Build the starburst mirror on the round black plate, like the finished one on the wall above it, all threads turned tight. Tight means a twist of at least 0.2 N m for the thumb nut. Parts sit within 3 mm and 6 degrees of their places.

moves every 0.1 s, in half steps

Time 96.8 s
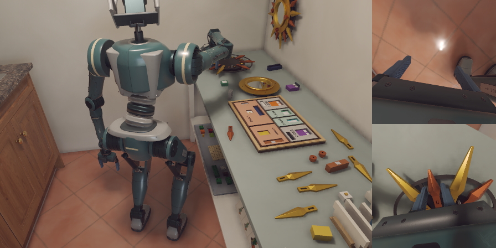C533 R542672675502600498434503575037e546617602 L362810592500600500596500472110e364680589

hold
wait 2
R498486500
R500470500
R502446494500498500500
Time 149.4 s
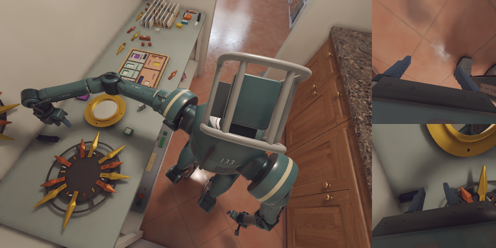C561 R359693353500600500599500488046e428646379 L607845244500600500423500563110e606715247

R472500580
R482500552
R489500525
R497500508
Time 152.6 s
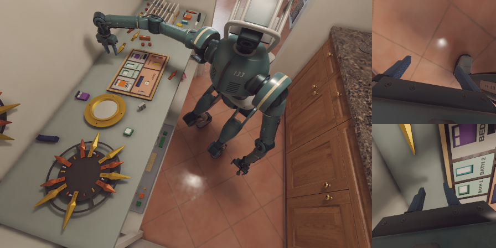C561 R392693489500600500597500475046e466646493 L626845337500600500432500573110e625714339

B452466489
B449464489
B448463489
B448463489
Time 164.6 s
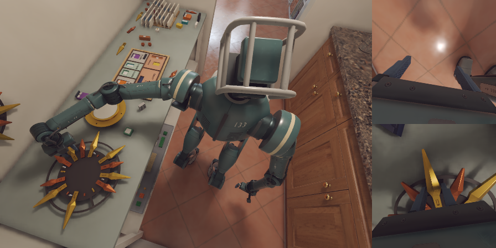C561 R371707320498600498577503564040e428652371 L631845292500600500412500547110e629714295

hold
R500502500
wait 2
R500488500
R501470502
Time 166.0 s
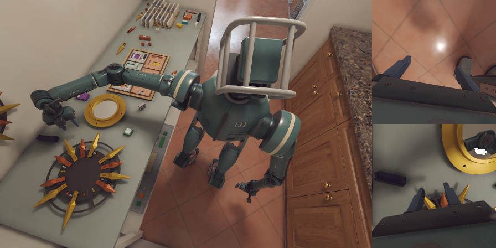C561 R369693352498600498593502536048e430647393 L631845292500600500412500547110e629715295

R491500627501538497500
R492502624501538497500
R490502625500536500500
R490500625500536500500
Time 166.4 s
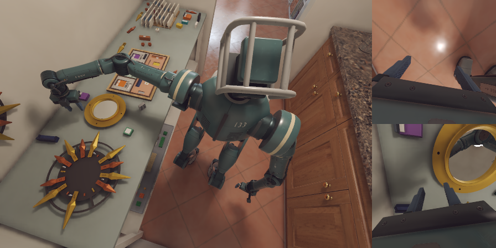C561 R367693378499600499600501510048e435644408 L631845292500600500412500547110e629715295

R491500627501536497500
R490500625501538497500
R490500620502536499500
R493500612500534500500
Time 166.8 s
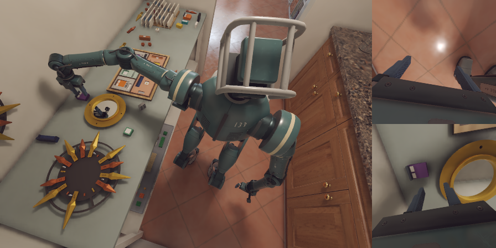C561 R365693404500600499599500483048e439641415 L631845292500600500412500547110e629715295

R494500586500524500500e507504510
R497500556502516499500
R497500523
R499500507
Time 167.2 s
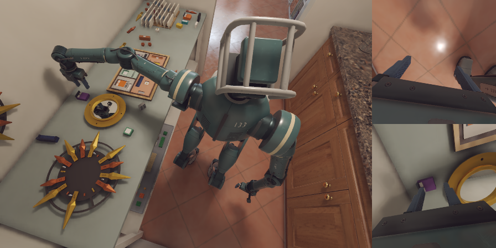C561 R365693414500600499596500473048e440641416 L631845291500600500412500547110e630714295

hold
hold
B498499500
B492498500
B483496500
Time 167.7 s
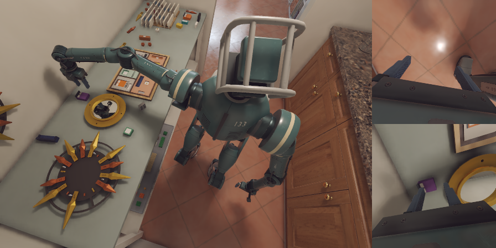C561 R365693416500600500596500473048e440642417 L631845294500600500412500547110e630714296

B474493500
B466491500
B459489499
B452487499
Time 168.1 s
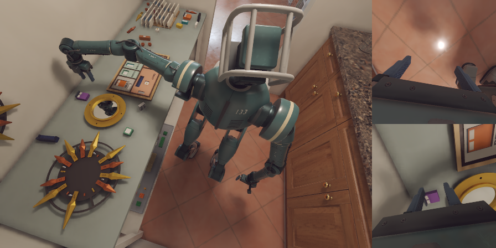C561 R369693431500600500596500473048e443642430 L635845308500600500412500547110e633714309

R501500502 B445485500
B440484500
B436483500
B433483499
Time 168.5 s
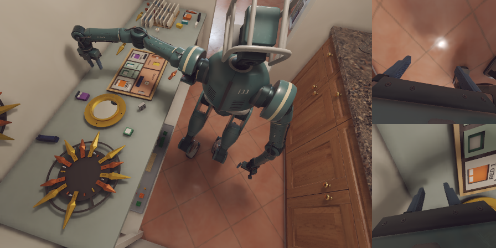C561 R375693457500600500596500473048e449642455 L641845334500600500412500547110e639714334

B431482499
B430481499
B430481500
B431482500
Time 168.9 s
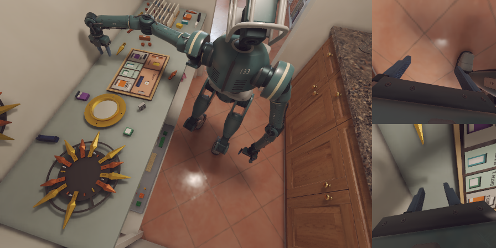C561 R382693487500600500596500473048e456642485 L648844364500600500412500547110e646715364

B433483500
B437483499
B442484499
B447486499
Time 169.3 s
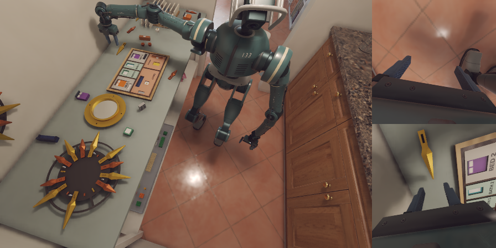C561 R389693514500600500596500473048e463641512 L654844390500600500412500548110e652715390

B454488500
B461490500
B469492500
B476494500
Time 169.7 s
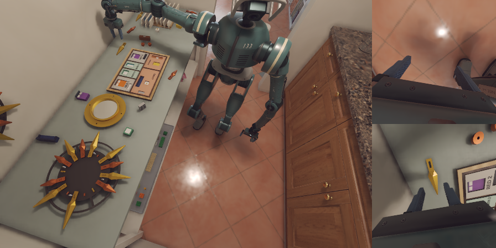C561 R393693529500600499596500473048e467642529 L658845405500600500412500548110e657715408

B485496500
hold
hold
hold
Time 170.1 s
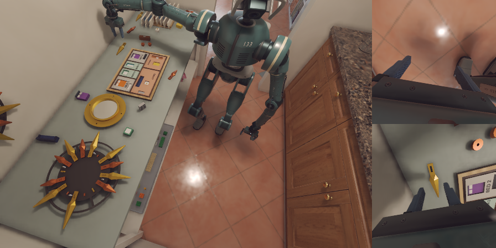C561 R393693532500600500596500473048e468642533 L659845408500600500412500548110e658715411

hold
hold
hold
R498510496
R495524494
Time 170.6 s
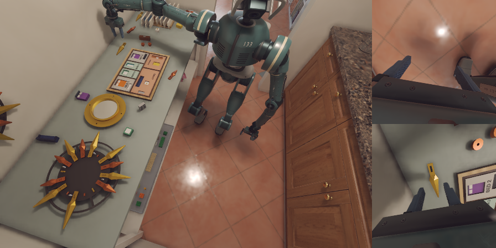C561 R393694531500600500596500473048e468642533 L659845408500600500412500548110e657714411

R495548494
R496568495
R499578498
R499574498
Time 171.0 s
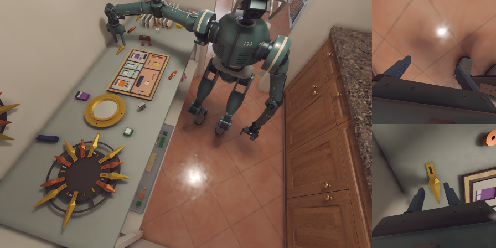C561 R392706530500600500596500473048e467643531 L659845408500600500412500548110e658714411

R500556500
R500534500
R500516500
hold
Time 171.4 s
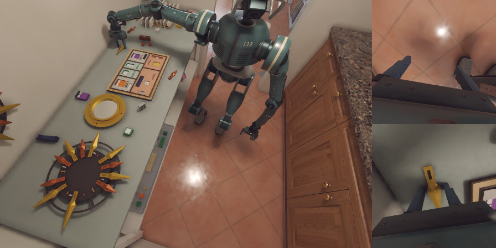C561 R392715530500600500596500473048e466644529 L659845408500600500412500548110e658714411

hold
R501500502500500500475
hold
hold
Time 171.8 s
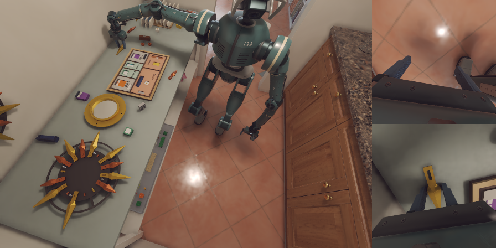C561 R393715531500600500596500473034e466644529 L659845408500600500412500548110e658714411

hold
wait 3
R499500498
R498500496
R498502496
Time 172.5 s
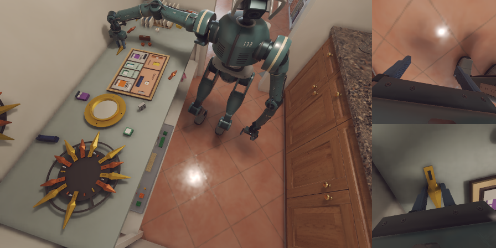C561 R392715530500600500596500473033e466644529 L659845408500600500412500548110e657714411

hold
hold
R500488500
R500472500
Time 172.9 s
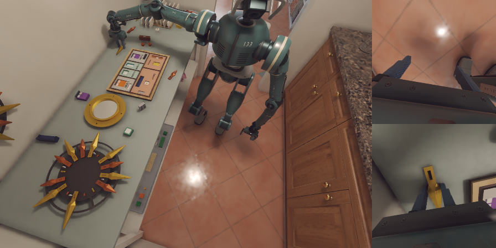C561 R392713530500600500596500473033e466644529 L659845408500600500412500548110e658714411

R500444500
R499422498
R500414496500502500500
R502424486500508500500
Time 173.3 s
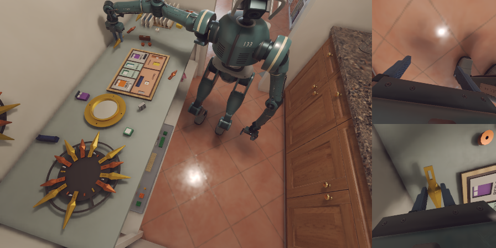C561 R392698529500600500596500472033e467642531 L659845408500600500412500548110e658714411

R504448459500518500500
R503472429500532500500
R504490402499542498500
R507498388499550498500
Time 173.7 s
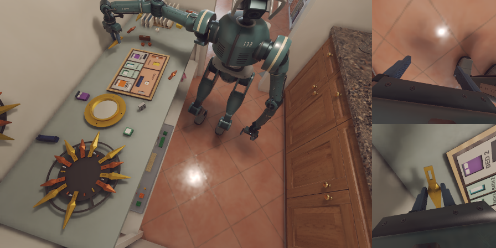C561 R393692513500600500586500449033e467642530 L659845408500600500412500548110e658714411

R508500380499554498500
R508500380500554500500
R508500380500554500500
R506500381500554500500
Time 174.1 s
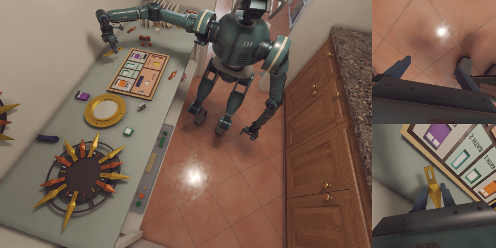C561 R394692489500600500560500420033e462645522 L659845408500600500412500548110e658714411

R506500381497554499500
R507500383497556499500e476510432
R509500382500556500500e478506426
R509498382500554500500e481502419
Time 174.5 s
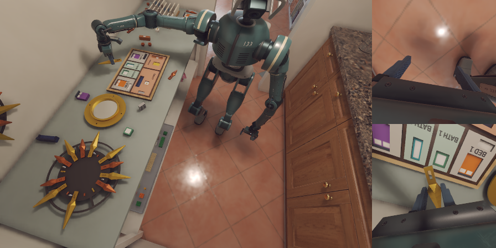C561 R396693464500600500525500403033e458647508 L659845408500600500412500548110e657714411

R507498388500552500500
R505498397500548500500
R504500421500536500500
R503500448498524501500
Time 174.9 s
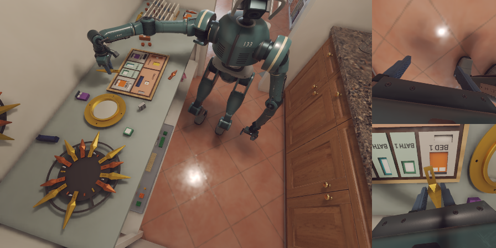C561 R397692444500600500495500400033e456647490 L659845408500600500412500548110e657714411

R501500478
hold
R500500500500500500500
hold
B501500500
B504501500
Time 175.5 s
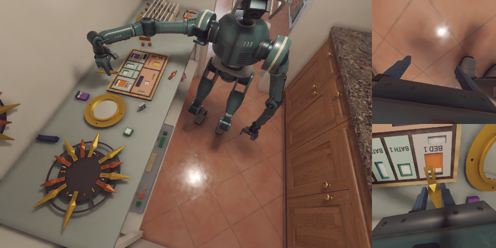C561 R397693443500600500492500400033e456648488 L659845408500600500412500548110e657714411

B510503500
B517505500
B525506500
B532508500
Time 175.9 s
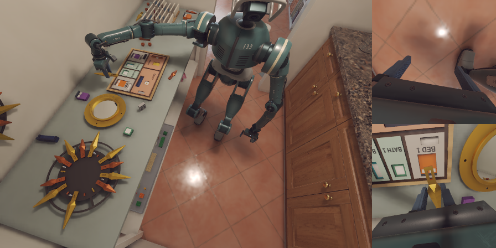C561 R395692436500600499492499400033e454648482 L657845401500600500412500548110e656715405

B538509500
B544511500
B550513500
B555514500
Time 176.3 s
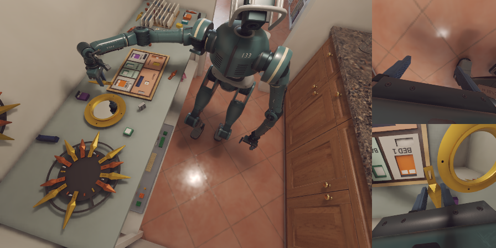C561 R390693419500600500492500400033e449648464 L652844383500600500412500548110e651715387

B560515500
B563516500
B567517500
B569517501
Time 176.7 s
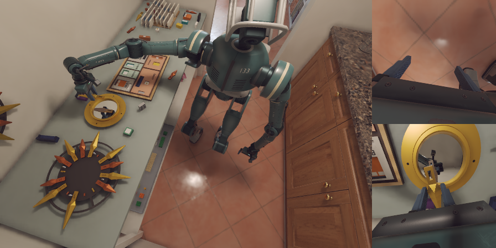C561 R384693392500600500492500400033e443648438 L646845357500600500412500548110e644714361

B571518501
B572518500
B573519500
B572518500
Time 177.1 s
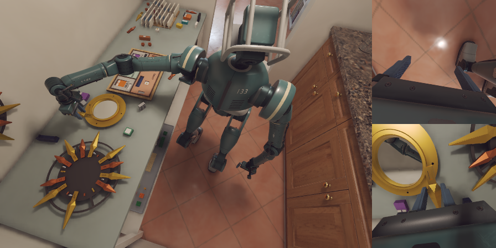C561 R376693362500600500492500400033e435648407 L638845327500600500412500548110e637714330

B571518500
B569517500
B566517500
B562516500
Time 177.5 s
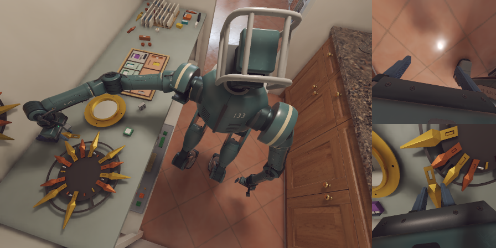C561 R368693332500600500492500400033e427648378 L630845298500600500412500547110e629714301

B559515500
B554514500
B549512500
B543511500
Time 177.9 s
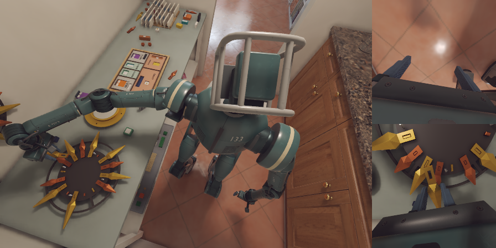C561 R363693309500600500492500400033e421648355 L625845275500600500412500548110e623714278

B537509501
B531508501
B524506500
B516504499
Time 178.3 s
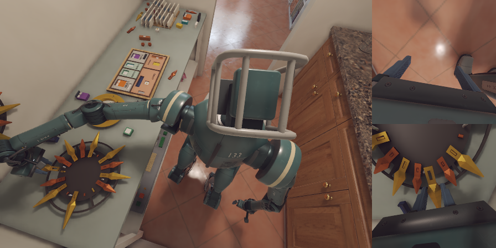C561 R359693295500600500492500400033e418648341 L621845261500600500412500547110e620714265

B509502500
hold
hold
hold
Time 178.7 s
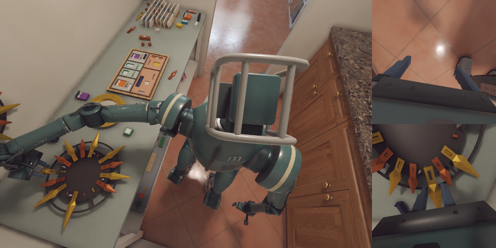C561 R359693293500600500492500400033e417648339 L621845259500600500412500547110e619714262

hold
hold
R501506508503500501500
R505518515504500500500
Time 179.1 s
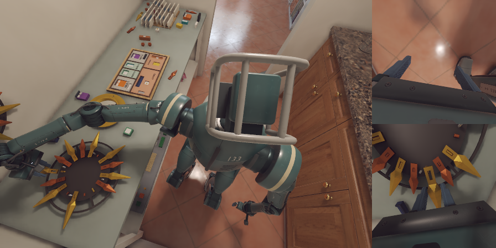C561 R359693294500600501492501400033e417648340 L621845259500600500412500547110e619714263

R505538517507500501500
R504552514506500499500
R501548508
R502534504
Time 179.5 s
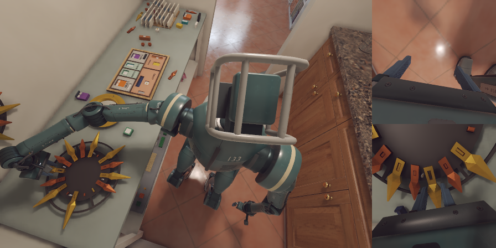C561 R359703297500600504492504400033e417651342 L621845259500600500412500547110e619715262

R501516502
R500506500
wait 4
R500498500
R501498502
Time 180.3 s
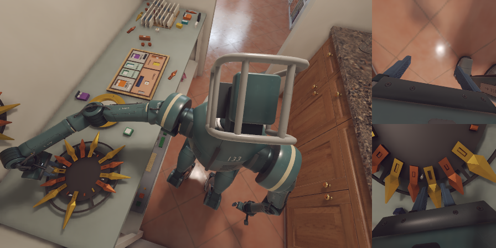C561 R360704297500600504492504400033e418652342 L621845259500600500412500547110e619714262

R501498502
hold
hold
R500500500501500502500
hold
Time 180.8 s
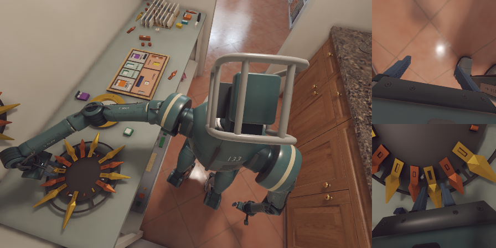C561 R360704297500600504492504400033e418652342 L621845259500600500412500547110e619714262

R500502500
R500506500
R499510498
R499510498
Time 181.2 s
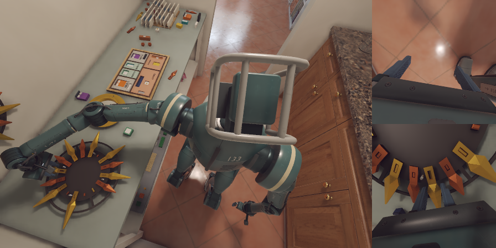C561 R360705297499600504492504400033e418652342 L621845259500600500412500547110e619714262

R500508500
R500506500500500500510
hold
hold
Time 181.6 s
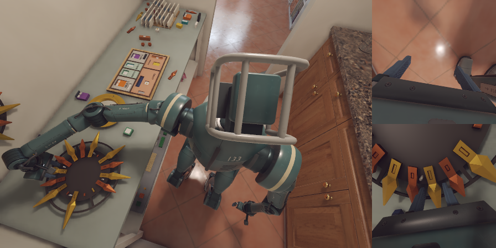C561 R360707297499600505492504400043e418652342 L621845259500600500412500547110e619714262

R500500500
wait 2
R500488500
R500472500
R503450503500502500500
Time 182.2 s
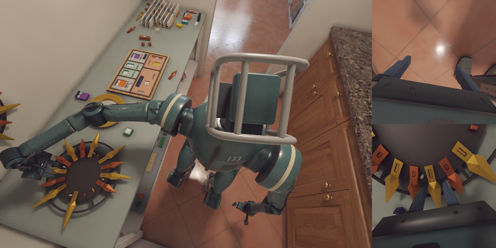C561 R360703297499600505492504400043e418651342 L621845259500600500412500547110e619714262

R509438509500506500500
R526446524498522501500
R546464541498538501500
R566484560498556501500
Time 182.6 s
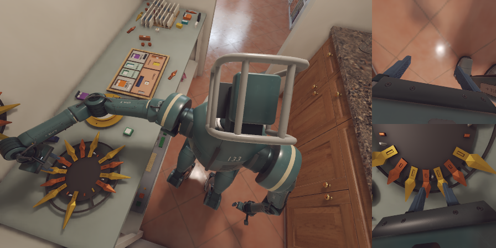C561 R366693303499600504473503404043e418648352 L621845259500600500412500547110e619715262

R581496569496566500500
R588502575496572500500
R589502577495574498500
R587502573497570497500
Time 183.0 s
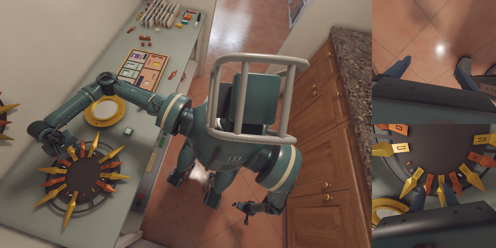C561 R384693318498600501429500430043e426643376 L621845259500600500412500547110e619715263

R579500565497564497500
R559502550498548496500e542480560
R538502531498532496500
R517502514499516498500
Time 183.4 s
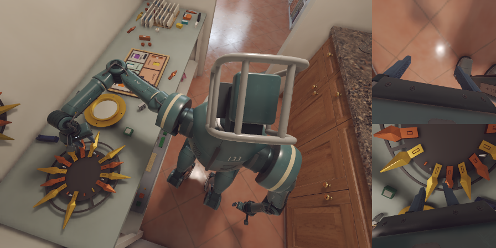C561 R395693327500600500411500454043e435638390 L621845259500600500412500547110e619715262

hold
R501500502
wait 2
B499500495
B497501486
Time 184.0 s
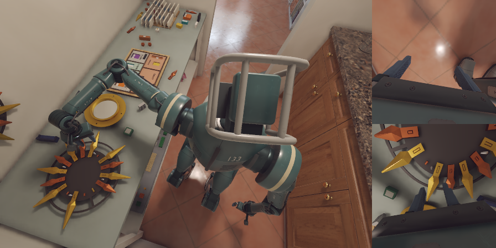C561 R395693328500600500411500455043e436638391 L620845259500600500412500548110e619714262

B495501476
B494502466
B493502457
B491503449
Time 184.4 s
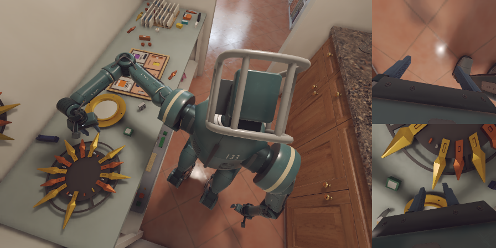C561 R398693344500600500407500464043e444638403 L616845254500600500417500556110e615714258

B490503441
B489503434
B488504428
B486504423
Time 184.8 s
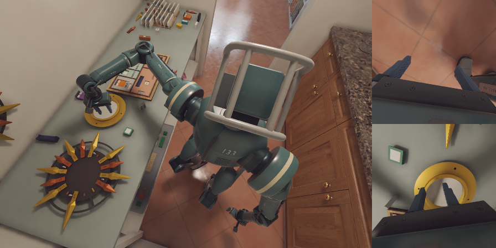C561 R408693376500600500402500482043e464638425 L605845247500600500429500570110e605714251

B486505420
B486505417
B486505416
B486505416
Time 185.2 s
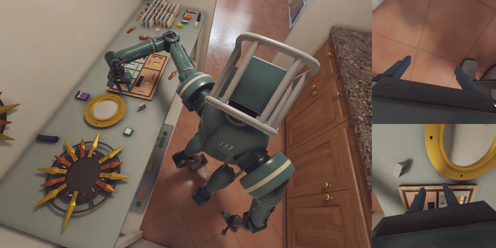C561 R429693412500600500400500506043e495638447 L589845240500600500448500585110e590714244

B486505418
B486504421
B487504425
B488504429
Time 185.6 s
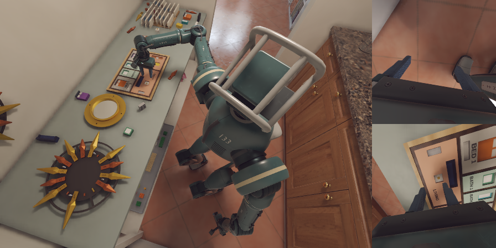C561 R457693442500600500404500529043e530638461 L573844238500600500469500595110e575714241

B489504435
B490503442
B491502451
B493502459
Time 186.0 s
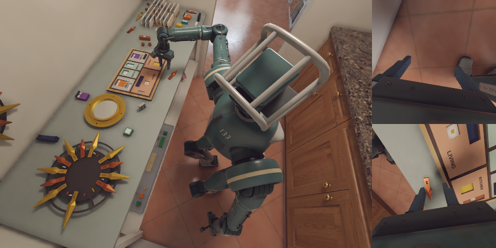C561 R482693460500600500411500545043e557638466 L561844238500600500486500599110e563714241

B495502468
B496501478
B498500489
hold
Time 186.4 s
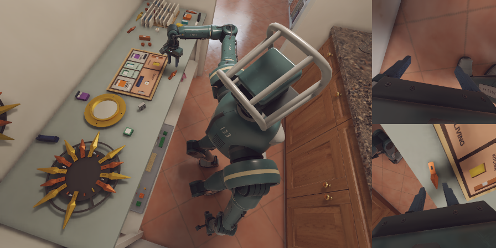C561 R493693466500600500414500551043e568638466 L557844239500600500493500600110e559714242

hold
hold
hold
R501512502
